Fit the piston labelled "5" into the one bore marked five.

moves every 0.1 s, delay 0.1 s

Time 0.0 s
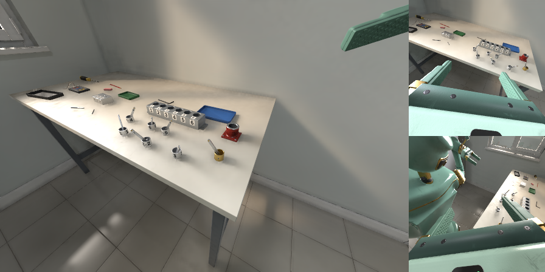C538 R539507279405532500489467594110e612552249 L404517279517540590597507478110e367562234

hold
R500499499 L502500502499501501500
L506500507498503503493e498497498
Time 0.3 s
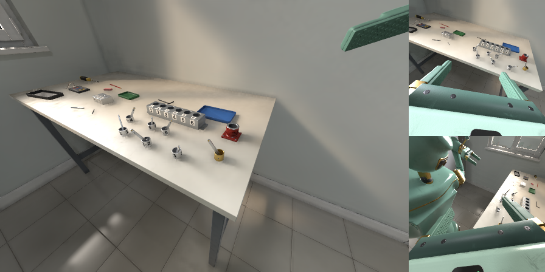C538 R539507279405532500489467594110e612552249 L404517279517540590597508478110e367562234

L511500515497506505500e497492502
R500500500 L517501522495510507495
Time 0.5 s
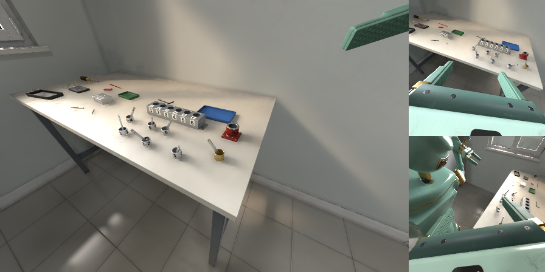C538 R539507279405532500489467594110e612552249 L406517281519542589596510475103e366561234

L521503527494512509500
L522503529494513510494
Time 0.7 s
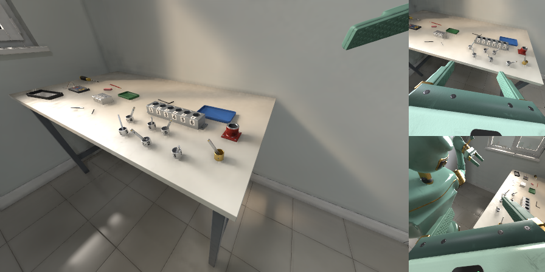C538 R540505280405532500489467594110e613550250 L411516288523547585593514467098e366556237

L523504530494513511500
L523504529494513511494e498478530
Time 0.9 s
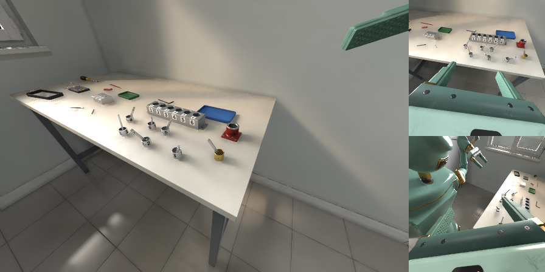C538 R540505280405532500489467594110e613550250 L416517294527553580588519457092e365551242

L523505528494513511500
L524506528493513511495
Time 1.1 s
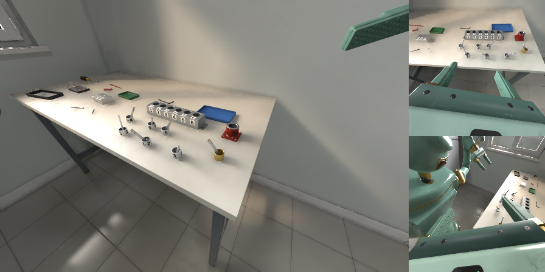C538 R540505280405532500489467594110e613550250 L421518301530560574582524447086e365546248

L523506528493513510500
L523507527494514510494
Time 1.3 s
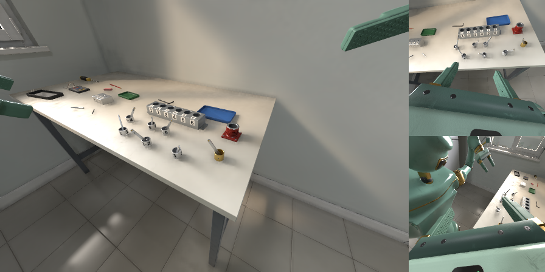C538 R539507279405532500490467594110e612552249 L426521307532566568574527438081e364543254

L522508526494513511500
L522508526494513511495
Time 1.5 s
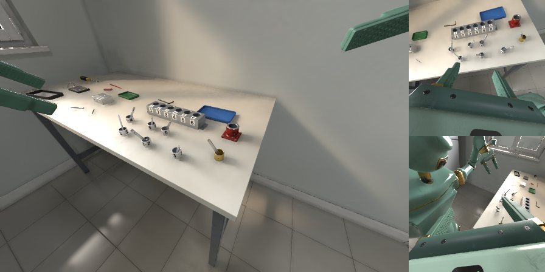C538 R539507279405532500490467594110e612552249 L431523312533572561565529430075e366539261

L523509526494513510500
L522509525494513510500
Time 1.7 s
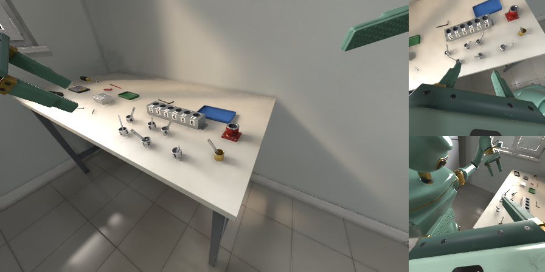C538 R539507279405532500490467594110e612552249 L436526318533578553555530422070e369535270

L522510524493513511500
Re500499500 L522511524493513511500e523491534
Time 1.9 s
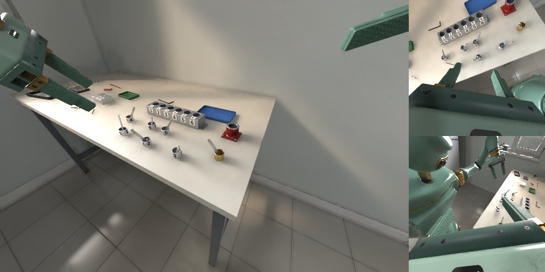C538 R539507279405532500490467594110e612552249 L440528324532583546544530416070e373533279

L523512524494513511500
L522512523494513511500
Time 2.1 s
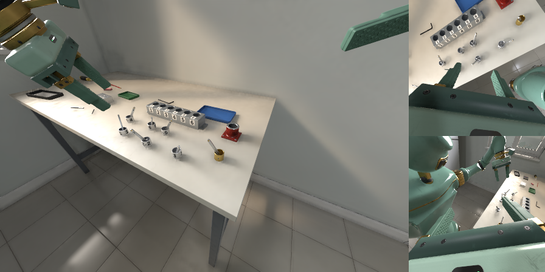C538 R539507279405532500489467594110e612552249 L445531329529588538533528410070e378532287

L522513522494513510500
L522514523494513510500
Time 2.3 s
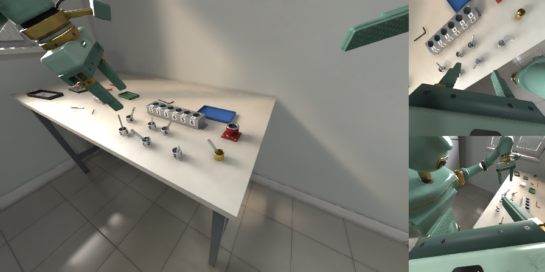C538 R539507279405532500489467594110e612552249 L450534334525592531522526406070e383530293

L521514522494513510500
L521514521494513511500
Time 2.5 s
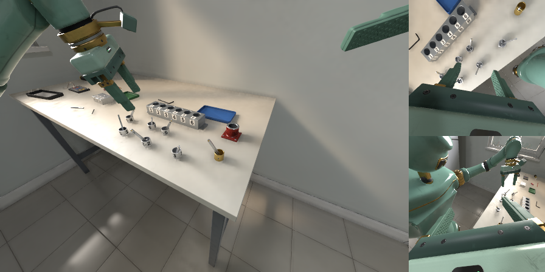C538 R539507279405532500490467594110e612552249 L455537339520595524510522403070e389528299

L522515521494513511500
L522516521494513510500
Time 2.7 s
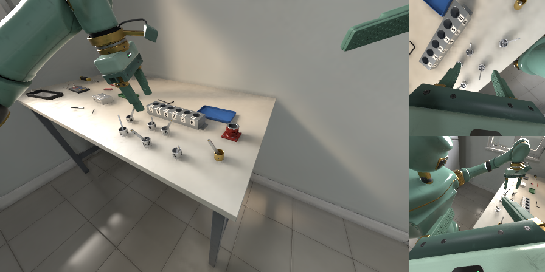C538 R539507279405532500489467594110e612552249 L460541344514598517499517401070e396525304

L521517520494513510500
L520517519494513510500
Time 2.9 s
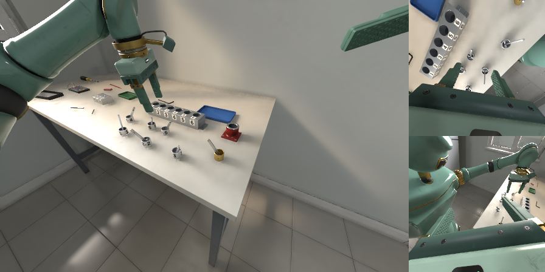C538 R539507279405532500489467594110e612552249 L465546350506599509485510402070e406522310

L518515516495511509500
L513511512496508506500
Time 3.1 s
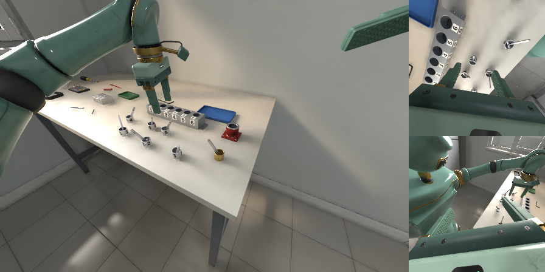C538 R539507279405532500489467594110e612552249 L469549353501600505478505403070e410521311

L508507508498505504500
L505504505499503502500
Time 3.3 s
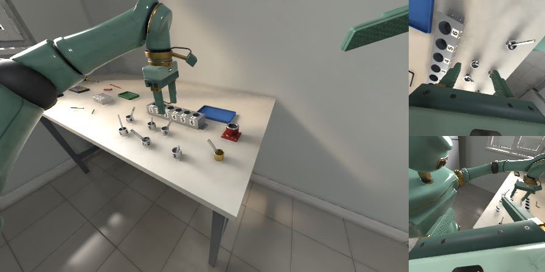C538 R539507279405532500489467594110e612552249 L471551355497600502473501404070e416520313

L503501502500502501500
hold
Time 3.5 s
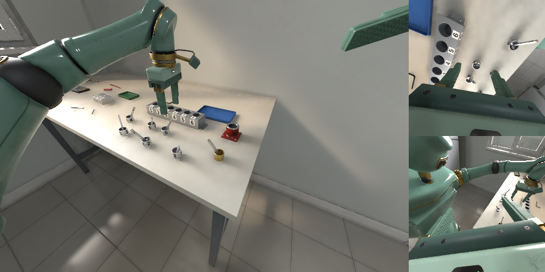C538 R539507279405532500489467594110e612552249 L472552356495600501471500404070e419519314

hold
hold
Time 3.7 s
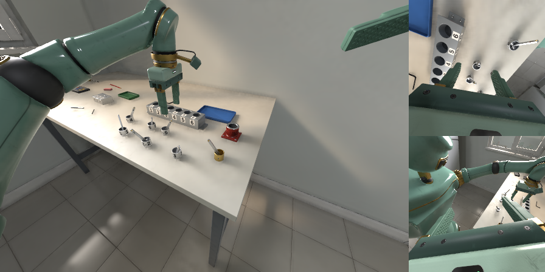C538 R539507279405532500489467594110e612552249 L472552356495600502470500405070e419519314

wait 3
L499499499
hold
hold
L500500499500500500490
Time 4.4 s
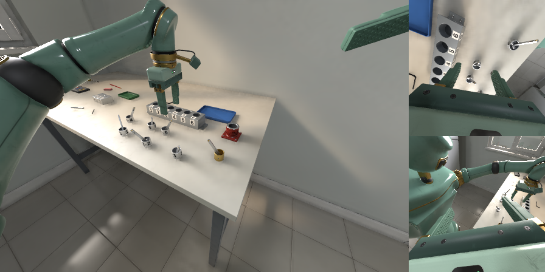C538 R539507279405532500489467594110e612552249 L472552356495600502470500405070e419519314

L499505498
L498511497500499500481
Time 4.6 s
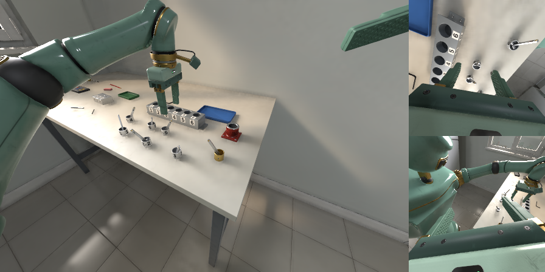C538 R539507279405532500489467594110e612552249 L472552356495600502470500405060e419519314

L497519497500498500500
L497524497500498500493
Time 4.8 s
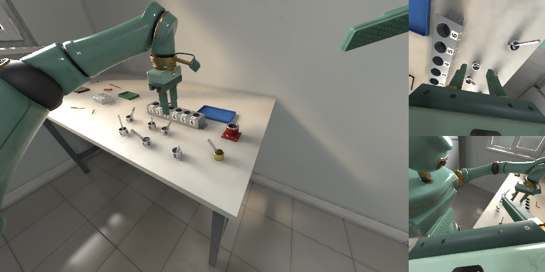C538 R539507279405532500489467594110e612552249 L472556355495600502471500404041e417522314

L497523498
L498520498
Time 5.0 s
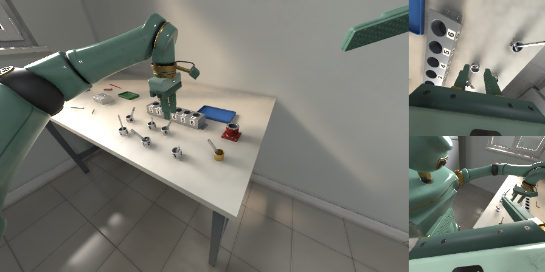C538 R539507279405532500489467594110e612552249 L471560355495600502472500404034e416524314

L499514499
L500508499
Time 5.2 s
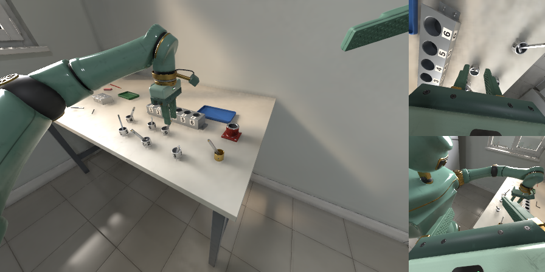C538 R539507279405532500489467594110e612552249 L471565354495600502472500404034e415528314

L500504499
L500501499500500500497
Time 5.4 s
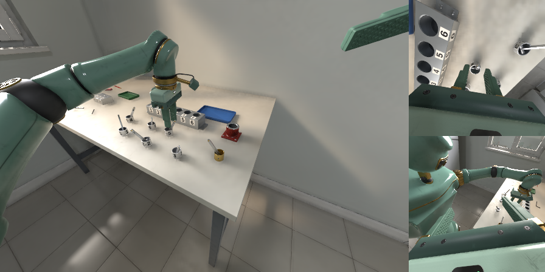C538 R539507279405532500489467594110e612552249 L471567354495600501472500404034e414529315

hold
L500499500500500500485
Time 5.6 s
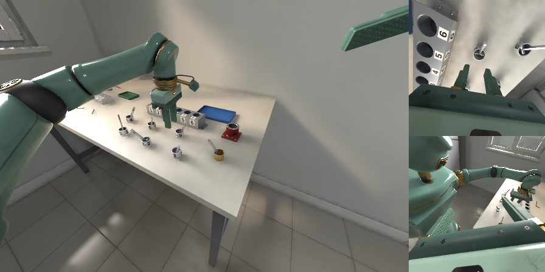C538 R539507279405532500489467594110e612552249 L471567354495600501473500404033e414529315

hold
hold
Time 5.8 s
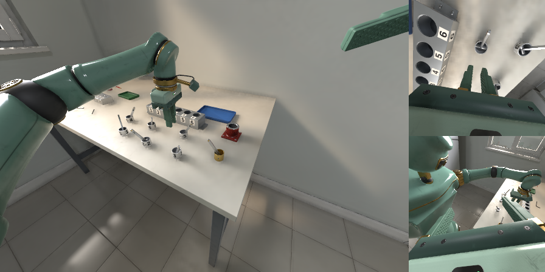C538 R539507279405532500489467594110e612552249 L471567355495600501473500404018e414529315

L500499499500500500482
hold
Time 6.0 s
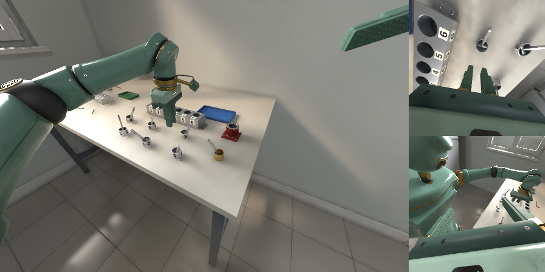C538 R539507279405532500489467594110e612552249 L471567355495600501473500404018e414529315

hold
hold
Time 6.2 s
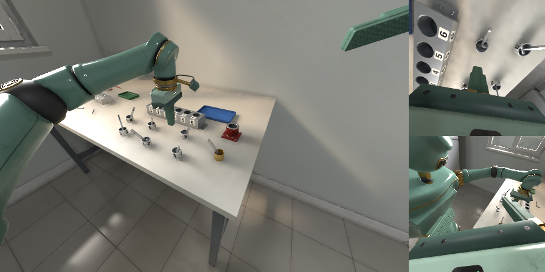C538 R539507279405532500489467594110e612552249 L471567355495600501473500404000e415529315

L504497498500500500540
L510496496500500500540
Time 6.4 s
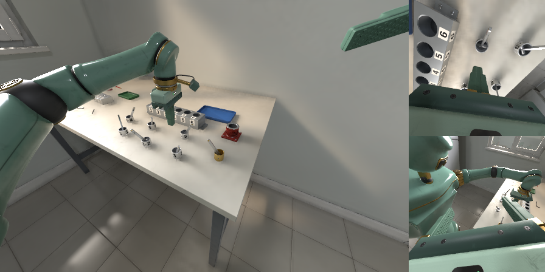C538 R539507279405532500489467594110e612552249 L471567355495600501473500404000e415529315

L519495493500500500527
L525495492
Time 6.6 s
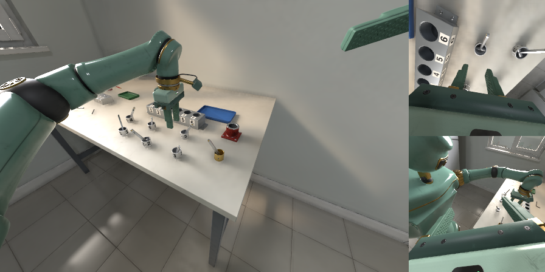C538 R539507279405532500489467594110e612552249 L474566354495600501473500404043e416528315

L527497492500501500496
L525500492500501500491e518504505
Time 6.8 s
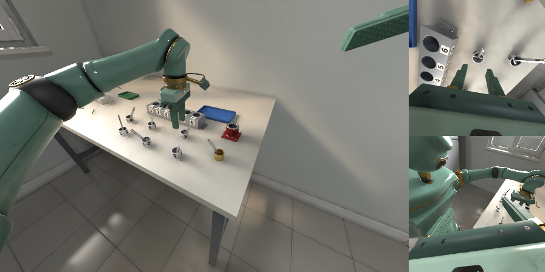C538 R539507279405532500489467594110e612552249 L480565352495600501472500404042e420527316

L521502493
L517503494
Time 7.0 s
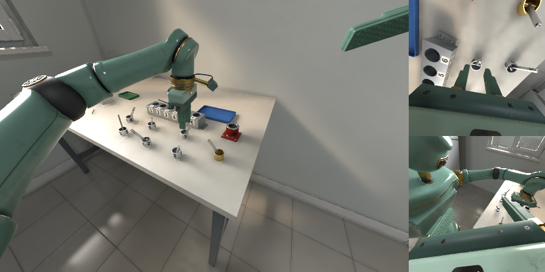C538 R539507279405532500489467594110e612552249 L486566350494600501472499404034e426528318

L512503496
L508502497
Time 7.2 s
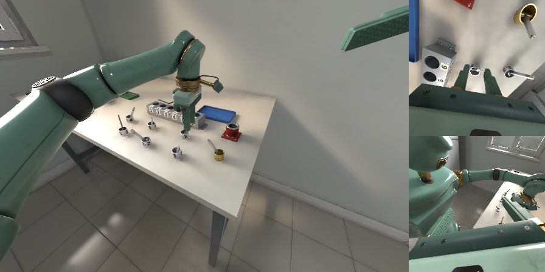C538 R539507279405532500489467594110e612552249 L488567349494600501472499404034e427528318

hold
hold
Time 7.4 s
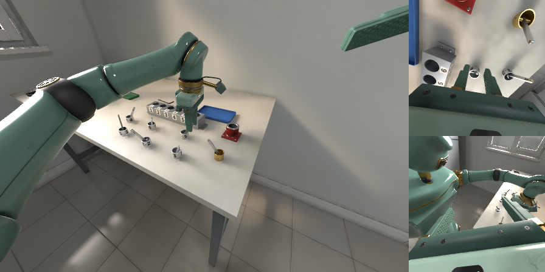C538 R539507279405532500489467594110e612552249 L490567349494600501472500404034e428529318

L500499499500501499485
hold
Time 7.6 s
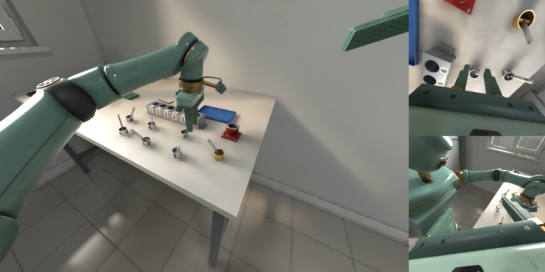C538 R539507279405532500489467594110e612552249 L490567349495600501472500404028e429529318

hold
hold
L499500499501500500482
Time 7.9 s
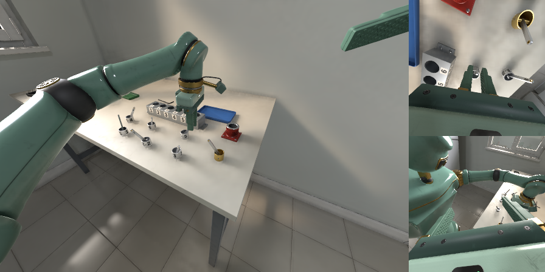C538 R539507279405532500489467594110e612552249 L490567349495600501471500404019e428529318

hold
hold
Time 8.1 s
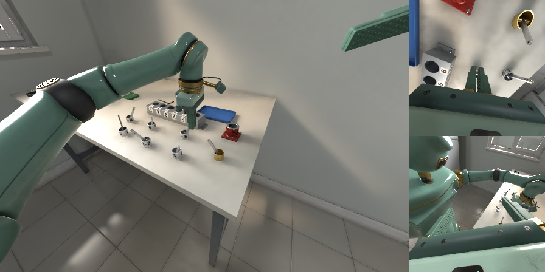C538 R539507279405532500489467594110e612552249 L490567349495600502471501404003e428529318

hold
hold
L500494501500497498500
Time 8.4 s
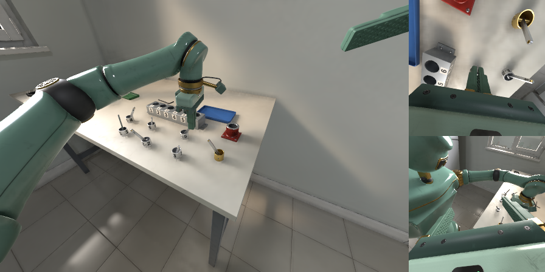C538 R539507279405532500489467594110e612552249 L490567349495600502471500404003e428529318

L500487502500494496500
L500480505501490493500
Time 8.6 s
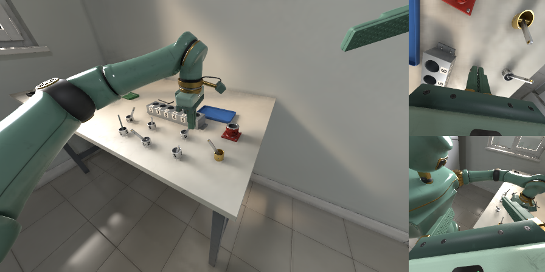C538 R539507279405532500489467594110e612552249 L490566349496600502472501404003e428529318

L499476508501487491500
L498476511501486490500
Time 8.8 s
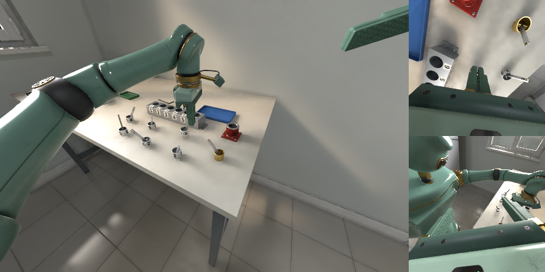C538 R539507279405532500489467594110e612552249 L490562350501600502479502402003e427528318

L498478513502486489500
L497481516502485489500
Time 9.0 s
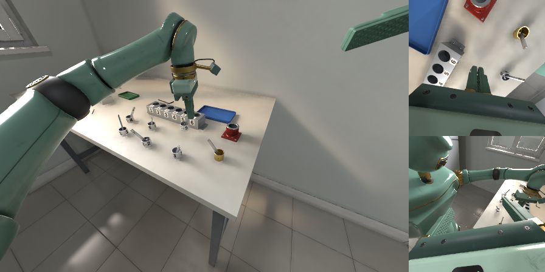C538 R539507279405532500489467594110e612552249 L490557353508600503490504401003e426528318

L496484518501485489500
L495487521501486489500
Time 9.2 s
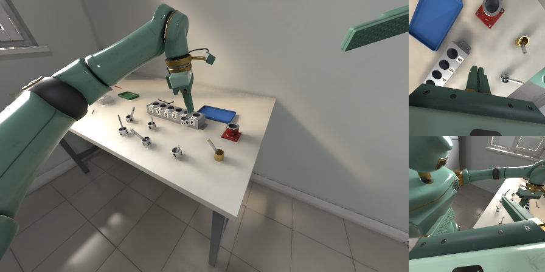C538 R539507279405532500490467594110e612552249 L489553356516599506502506400003e424528317

L495490523502486490500
L493492528502485490500
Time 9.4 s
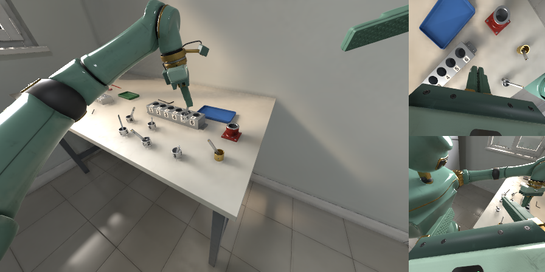C538 R539507279405532500490467594110e612552249 L488551361523597508513506401003e423529317

L492494530502486490500
L492497529502486489500e500513502
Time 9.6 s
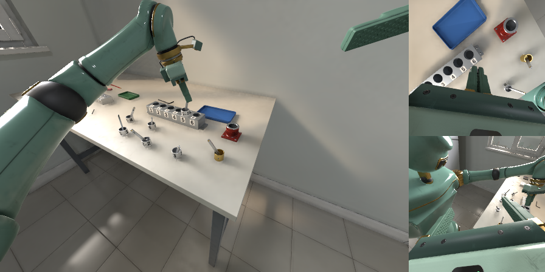C538 R539507279405532500490467594110e612552249 L487549367529595512524505403003e423530317

L494500526502486489500
L495503521502486490500
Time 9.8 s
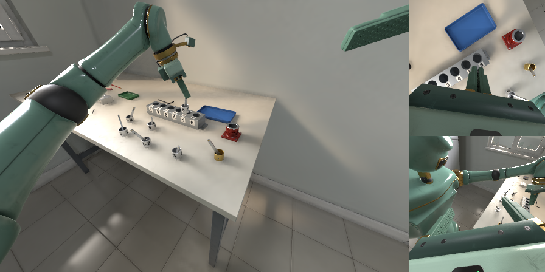C538 R539507279405532500490467594110e612552249 L485548373535592517534504406003e423533318

L496504514502488492500
L498504508501492494500
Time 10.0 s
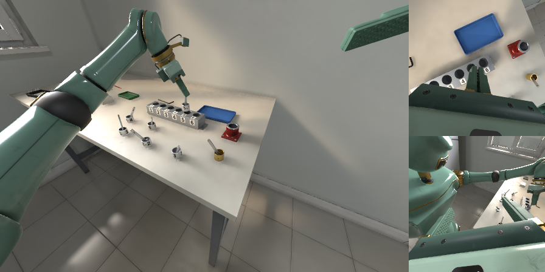C538 R539507279405532500490467594110e612552248 L484549378539589521544502410003e422536318

L499503504500495496500
L500502501
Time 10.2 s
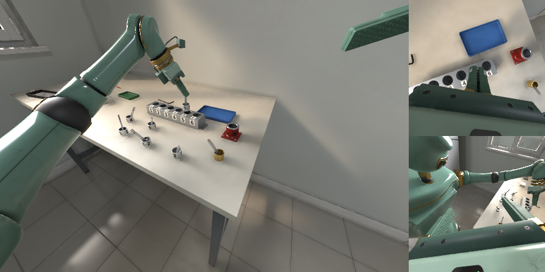C538 R539507279405532500489467594110e612552249 L484551380542587525550500414003e421539318

hold
L500499499501500500500
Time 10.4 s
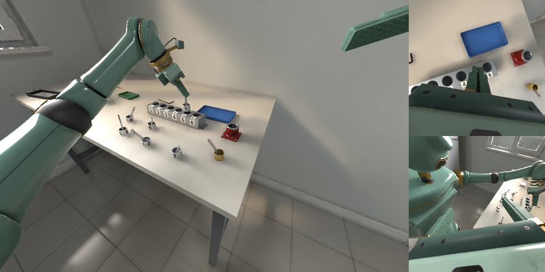C538 R539507279405532500490467594110e612552249 L484551381543587526552499415003e421540318

hold
hold
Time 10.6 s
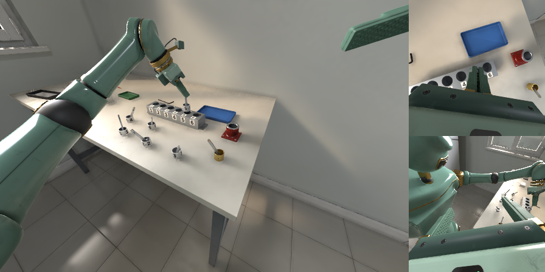C538 R539507279405532500489467594110e612552249 L484551381543587526552500415003e421540318

L501501500
L503503500
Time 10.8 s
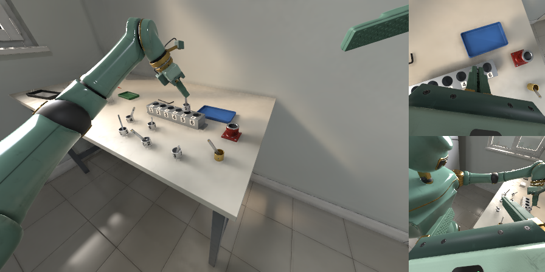C538 R539507279405532500489467594110e612552249 L484551381543586526552500415003e421540318

L502504499
L501504499
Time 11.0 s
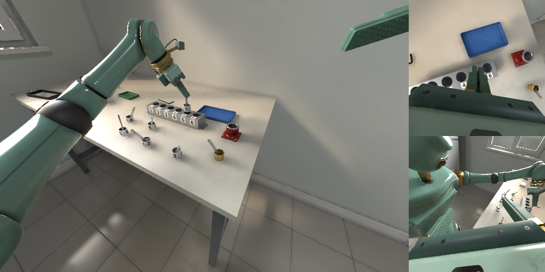C538 R539507279405532500489467594110e612552249 L484552381543586526552500415003e421540318

L500505499
L500506499
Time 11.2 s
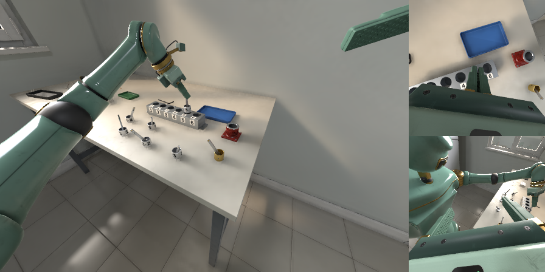C538 R539507279405532500489467594110e612552249 L484553381543586526552500415003e421542318

L499509499
L500513499
